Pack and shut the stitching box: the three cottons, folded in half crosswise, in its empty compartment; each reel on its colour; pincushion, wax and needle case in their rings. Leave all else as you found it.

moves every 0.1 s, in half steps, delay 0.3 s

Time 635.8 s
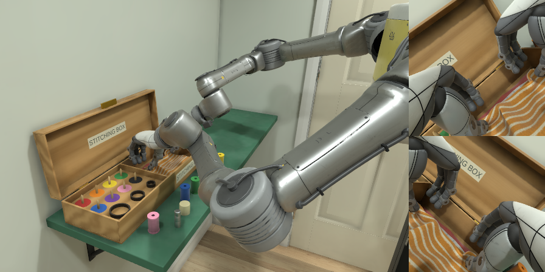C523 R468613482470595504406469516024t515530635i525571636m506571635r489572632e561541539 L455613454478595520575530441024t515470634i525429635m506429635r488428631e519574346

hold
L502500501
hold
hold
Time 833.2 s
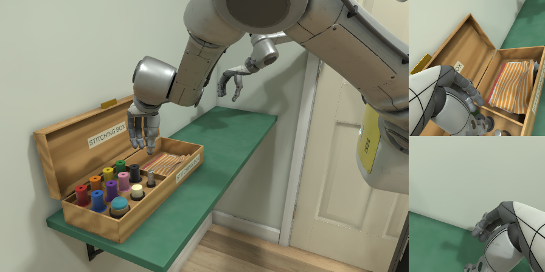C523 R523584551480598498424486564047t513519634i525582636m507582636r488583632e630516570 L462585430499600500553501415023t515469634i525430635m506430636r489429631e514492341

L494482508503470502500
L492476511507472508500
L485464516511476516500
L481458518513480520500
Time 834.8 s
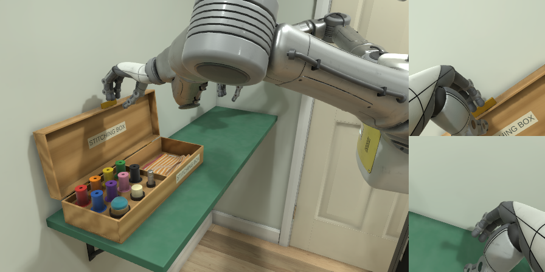C523 R523584551481598498424486564047t513519634i525582636m507582636r488583632e630515570 L439559449450584523576555465022t515469634i525431635m506431636r489430631e505510343

L493498502
L498500499502500501500
hold
hold
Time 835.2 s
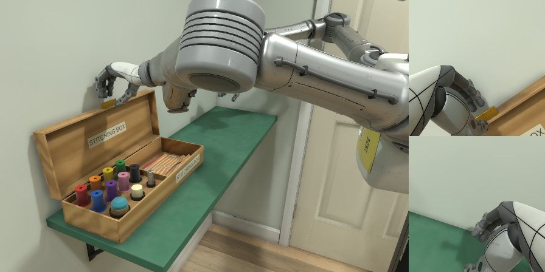C523 R523584551480598498424486564047t513519634i525582636m507582636r488583632e630515570 L435560451448582524574558466022t515469634i525431635m506431636r489430631e504512346

hold
hold
L502496497
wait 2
L501498496
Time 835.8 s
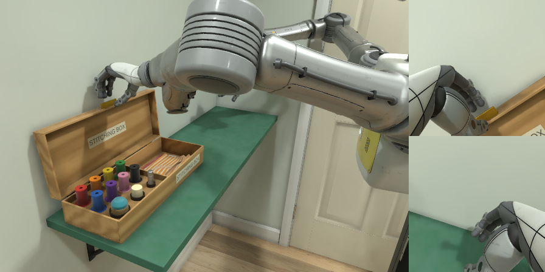C523 R523584551480598498424486564047t513519634i525582636m507582636r488583632e630515570 L435560451447581525574558466022t515469634i525431635m506431636r489430631e504512346

hold
hold
L500504500
L497510500
L496514499
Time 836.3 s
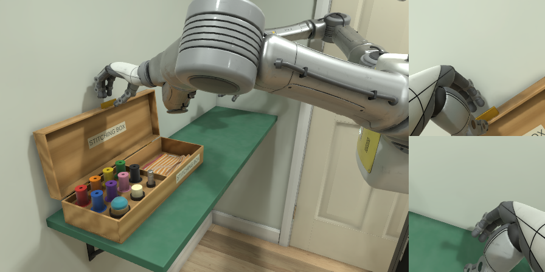C523 R523584551480598498424486564047t513519634i525582636m507582636r488583632e630515570 L435559451447581525574558466022t515469634i525431635m506431636r489430631e504512346

L496516499
L498516499
L501514498
L502508497
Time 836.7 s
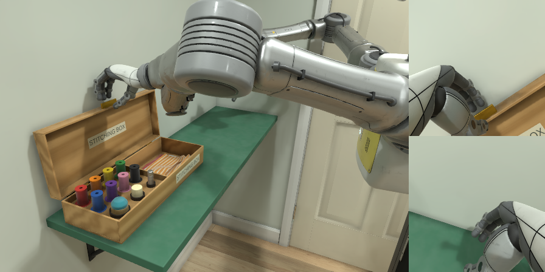C523 R523584551480598498424486564047t513519634i525582636m507582636r488583632e630515570 L434562451447581524574558466022t515469634i525431635m506431636r489430631e503515347

L502504497
hold
hold
hold
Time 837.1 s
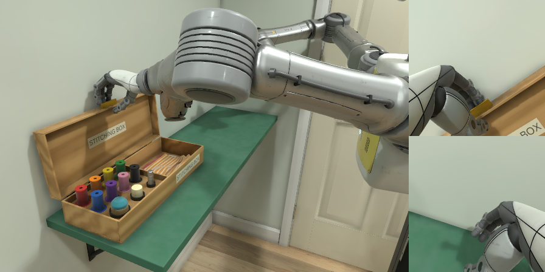C523 R523584551480598498424486564047t513519634i525582636m507582636r488583632e630515570 L434565452447581525574558467022t515469634i525431635m506431636r489430632e502516347

L505498496
L508498496t500499500
L512496494
L516494492t500498500i500501500m500501500e504490498
L518494489t500499500r500502500
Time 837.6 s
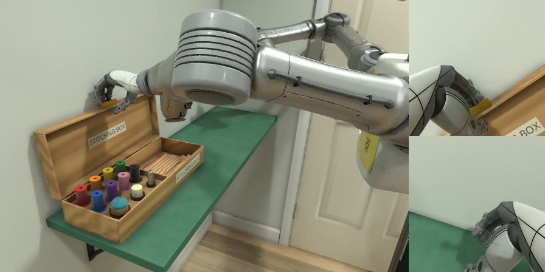C523 R523584551480598498424486564047t513519634i525582636m507582636r488583632e630515570 L434565451447581525574558466022t515469634i525431635m506431636r489429632e502516346

L521494489t500498500m500502500r500501500
L523494487t500496499i499501499m500501499r500501499
L525496487t500498500i500501500m501502500r500501499
L525496487t500498499i500501500
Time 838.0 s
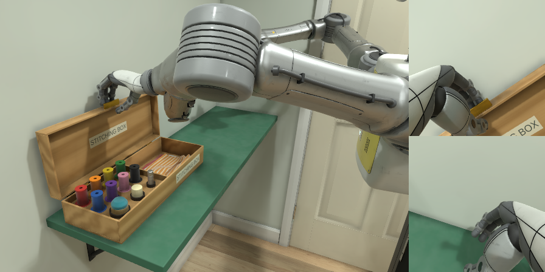C523 R523584551480598498424486564047t513519634i525582636m507582636r488583632e630516570 L437564450447581525574558466020t516467634i525431635m506431636r489430632e503515345

L525496487t500495498i500503499m500502499
L525498487t501490497i499505498m500503498
L525500487t500491498i499505499m500503499
L525500487t500494499e503496492
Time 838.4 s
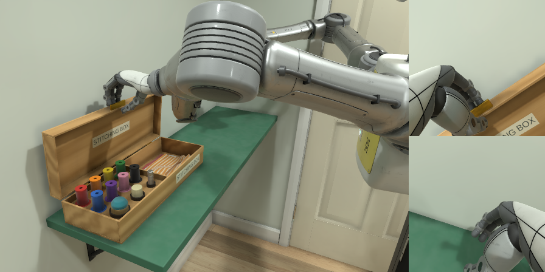C523 R523584551480598498424486564047t513519634i525582636m507582636r488583632e630516570 L442564448447581525574558467015t516464634i525432635m507433636r489431631e504514341

L525502487t499497500e504494495
L525502487t499498499i500503499m500502499
L525504487t499500500i500502500m500502500
L524504488t499502500i500501500m500501500
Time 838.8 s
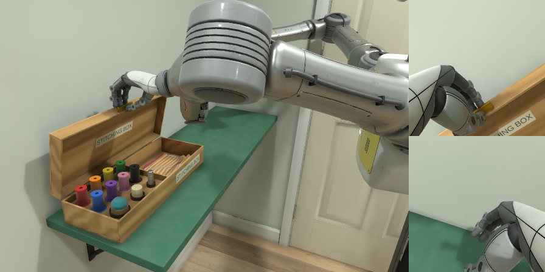C523 R523584551480598498424486564047t513519634i525582636m507582636r488583632e630515570 L447564445447581525574558467003t518456632i524436634m507435635r489431631e505513339

L524504488t499503501i500499500
L521504489t499503501i500498500r500499500
L518504489t499504501m500499500
L518504489t499506501i500499501m500498500r500503500
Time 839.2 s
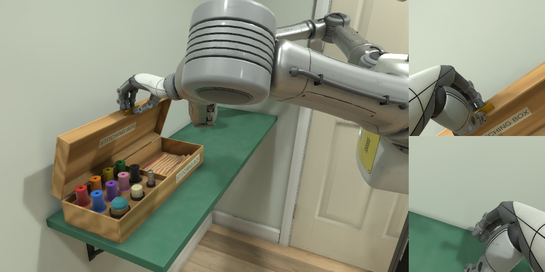C523 R523584551481598498424486564047t513519634i525582636m507582636r488583632e630516570 L452565443447581525574558467004t517457632i524437634m507437635r489431631e506514337

L520506490t499505501m500498501
hold
L505500496
hold
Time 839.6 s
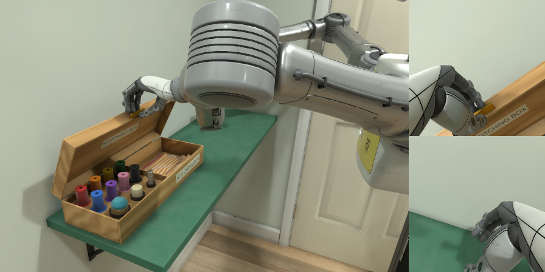C523 R523584551480598498424486564047t513519634i525582636m507582636r488583632e630516570 L456566441447581525574558466012t516463634i524434635m507435635r489432631e506514335

hold
L505500496
L509500494499500502500
L512502494
L512502494
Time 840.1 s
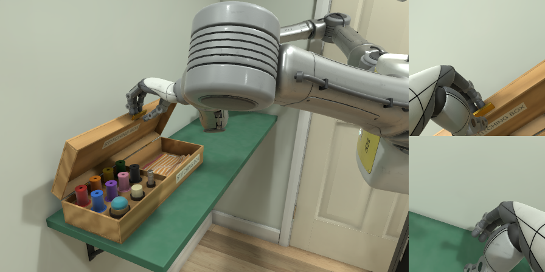C523 R523584551480598498424486564047t513519634i525582636m507582636r488583632e630516570 L458567441447581525574558466014t516464634i524435635m507434636r489434631e507515334

hold
L504500495
hold
hold
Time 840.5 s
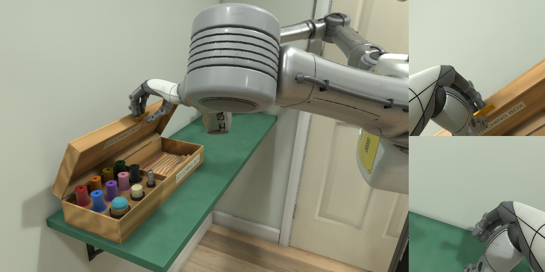C523 R523584551480598498424486564047t513519634i525582636m507582636r488583632e630516570 L459568440447581524574559466014t516464634i524435635m507434636r489434631e507515334

L501496498t500501500i500499500m500499499r500499500
L500494500t500502500i500498500r500498500
L497494500t499505500i500495500m500495500r500495500
L497494500t500502500i500498500m500498500r500498500
L497494500t499504500i500496500m500496500r500496500
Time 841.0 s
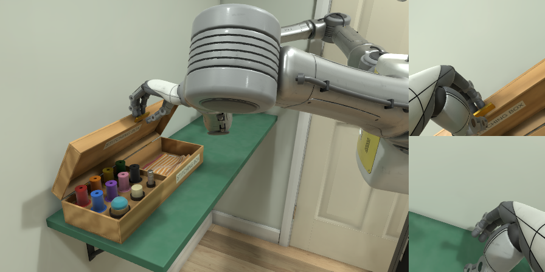C523 R523584551480598498424486564047t513519634i525582636m507582636r488583632e630516570 L459568440447581524574558466015t516465634i524434635m507434635r489433631e507515334

L497494500t500502500i500498500m500498500r500499500
L497494500t499505500i500495500m500495500r500496500
L498494499t500502500i500498500m500498500r500499500
L498494499t499504500i500496500m500496500r500496500
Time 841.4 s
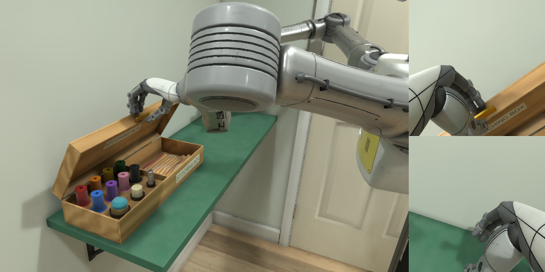C523 R523584551480598498424486564047t513519634i525582636m507582636r488583632e630516570 L458567440447581524574558466023t515469634i524430635m507430635r489429631e507515334

L496494499t500501500i500499500m500499500r500498500
Lt499504500i500496500m500496500r500495500
L498496499t499506500i500494500m500494500r500493500
L500498500t499506500
